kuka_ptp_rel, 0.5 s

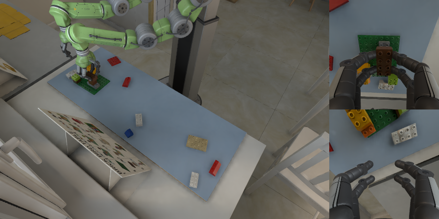R joints -2 15 51 40 130 135 137, 597 -180 102, 0 0 -100, 100 -10 0, 44, tips 19 -29 146, 18 30 146, -18 30 147, -18 -29 146. L joints -19 24 36 46 129 135 -10, 590 26 97, 0 0 -100, 93 38 0, 25, tips 19 20 145, 18 -21 146, -18 -20 146, -18 20 146. Torso joints 657. Base. Camera 743 884 919, -36 -46 -81, -83 55 6

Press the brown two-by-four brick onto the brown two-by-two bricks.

R: PTP_REL {A1 0.03, A2 0.73, A3 -0.69, A4 -0.39, A5 0.27, A6 -0.37, A7 0.23}
R: GRIP(43.7)
L: PTP_REL {A1 0.07, A2 1.03, A3 -3.00, A4 -0.01, A5 2.26, A6 -3.25, A7 2.16}
L: GRIP(9.6)
